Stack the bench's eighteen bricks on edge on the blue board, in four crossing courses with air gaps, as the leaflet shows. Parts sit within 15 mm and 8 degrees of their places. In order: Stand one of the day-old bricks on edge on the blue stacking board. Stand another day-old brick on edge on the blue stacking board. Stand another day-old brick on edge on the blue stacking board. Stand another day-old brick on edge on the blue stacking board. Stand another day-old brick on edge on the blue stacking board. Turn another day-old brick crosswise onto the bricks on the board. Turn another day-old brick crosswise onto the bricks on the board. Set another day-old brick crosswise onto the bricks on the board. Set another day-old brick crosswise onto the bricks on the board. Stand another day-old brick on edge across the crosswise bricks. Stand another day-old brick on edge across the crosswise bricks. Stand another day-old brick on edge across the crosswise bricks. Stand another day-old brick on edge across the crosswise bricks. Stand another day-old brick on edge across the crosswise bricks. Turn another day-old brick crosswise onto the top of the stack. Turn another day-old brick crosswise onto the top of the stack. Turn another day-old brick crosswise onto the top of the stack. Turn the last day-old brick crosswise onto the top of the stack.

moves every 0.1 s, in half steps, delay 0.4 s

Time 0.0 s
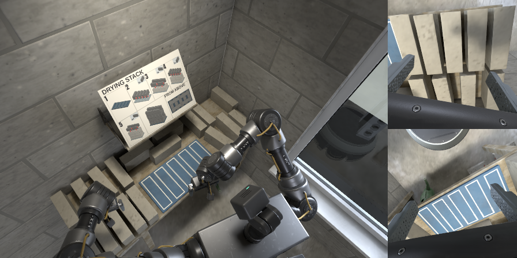C556 R522764345500600500409500459110e572679380 L421768317500600500409500459110e430673259

hold
R500498500 L500496500
R500490500e500490500 L500490500e500490500
R500478500e500478500 L500480500e500480500
R501468498e500468500 L502468501e499468502
R501460498e500462500 L503460500e500462500
R500452500e501454498 L500450500e503454500
R500446500e504450498 L500446500e504450498
R502448501e504450498 L500446500e504452498
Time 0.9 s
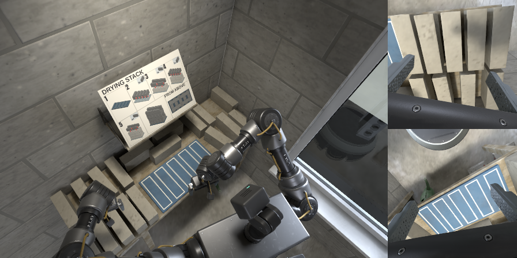C556 R522762346500600500409500459110e572677380 L421766317500600500409500459110e430671259

R503452500e501454498 L501452498e501456498
R500456500e500456500 L500456500e500456500
R500454500e500456500 L500456500e500454500
R500458500e499456502 L500458500e499456502
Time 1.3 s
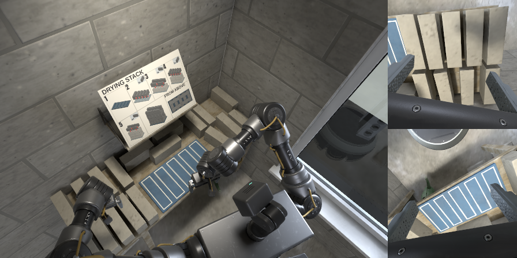C556 R522754346500600500409500459110e572668380 L421758317500600500409500459110e431662259

R500458500e499456502 L500456500e500456500
R500458500e497456500 L502456501e499456502
R500454500e500454500 L500454500e500454500
R501454498e500454500 L501454498e500454500
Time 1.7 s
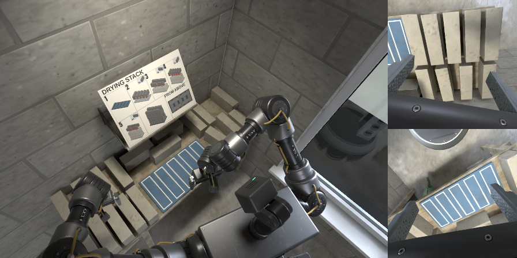C556 R522744345500600500409500459110e573659380 L421748317500600500409500459110e431653259

R500454500e500454500 L500454500e500454500
R501456498e500456500 L503454500e500456500
R502456501e500456500 L500454500e500456500
R500452500e500454500 L500452500e500454500
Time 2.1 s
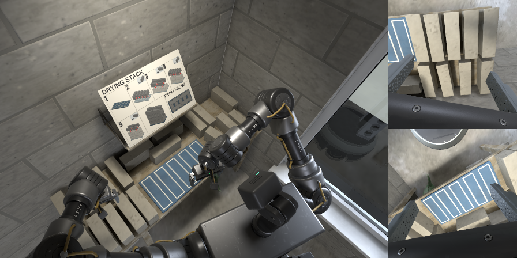C556 R522735346500600500409500459110e573650380 L421740317500600500409500459110e431644259

R500454500e500454500 L500456500e499454502
R501454498e500454500 L502456501e500454500
R502458501e500456500 L500458500e499456502
R500456500e500456500 L500454500e500456500
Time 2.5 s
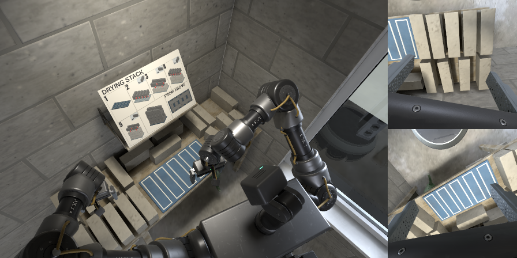C556 R522725345500600500409500459110e573641380 L421729317500600500409500459110e431635259

R500456500e500456500 L500456500e500456500
R500456500e499458502 L500456500e500456500
R500460500e499458502 L501460498e497458500
R500466500e495462503 L501466498e493460502
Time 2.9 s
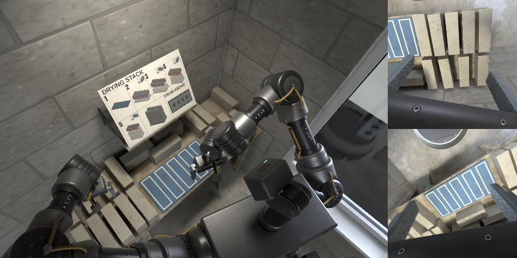C556 R522716345500600500409500459110e573632380 L421720317500600500409500459110e431626259

R503478500e495472503 L502478501e495472503
R502488501 L500488500e497484503
R500496500 L500496500
hold
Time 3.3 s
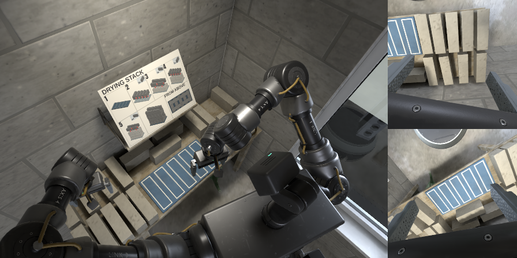C556 R522707346500600500409500459110e572623380 L421712317500600500409500459110e431617259

hold
hold
hold
L498502506503502500500
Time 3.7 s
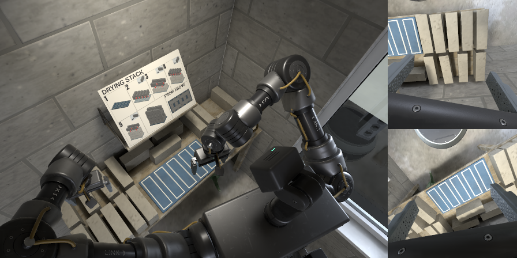C556 R522704346500600500409500459110e572619381 L421709317500600500409500459110e430613259

L491508514508504499500
L485514521517506498500
L480518528523508498500
L474524535528510500500
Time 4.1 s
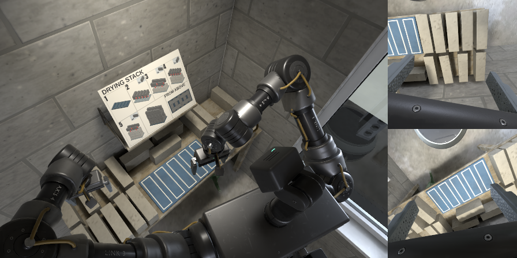C556 R522704345500600500409500459110e572619380 L421709317500600500409500459110e430613259

L466526545533512501500
L463530552539512503500
L456532557543510504500
L452534562546508507500
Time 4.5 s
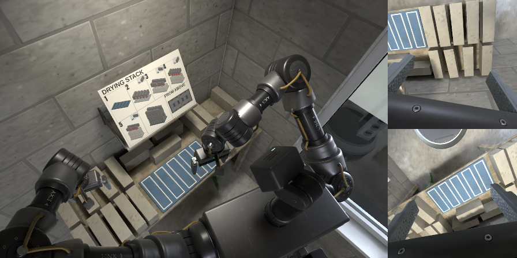C556 R522704346500600500409500459110e572619380 L419711321501600509407505463110e426618256

L446534564549506509500
L443536564550502512500
L440540562549496516500
L439542559547490518500
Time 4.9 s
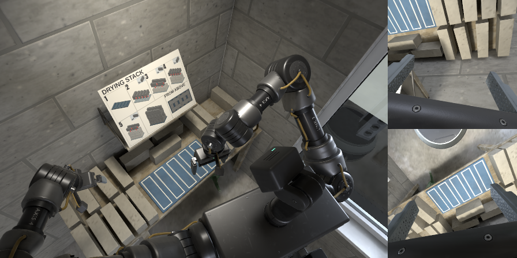C556 R522704345500600500409500459110e572619380 L413716329502595530405511472110e418631248

L439548553543484520500
L443554549539480519500
L445562543532476518500e501652496
L451568538526472516500e510654503
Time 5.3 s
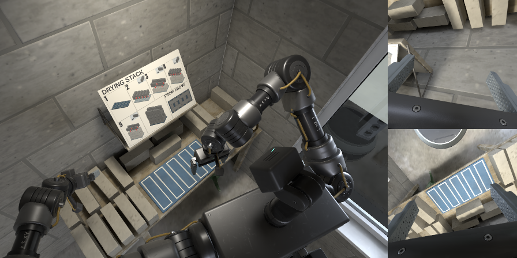C556 R522704345500600500409500459110e572619380 L402724342498581559403513479110e411654240

L462574534520470514500
L474582525514470511500
L485584521508470509500
L496586517503472505500
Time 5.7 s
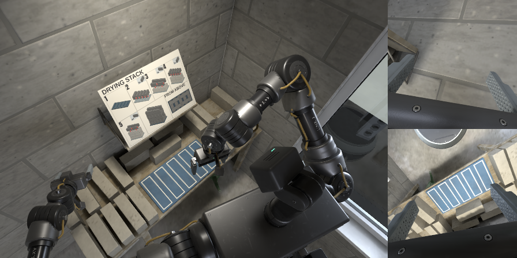C556 R522704345500600500409500459110e572619380 L388735353479558579405507470110e409683237

L507584516497474503500
L516580515494476501500
L523574513493480499500e544584535
L527564511493484497500e542572531
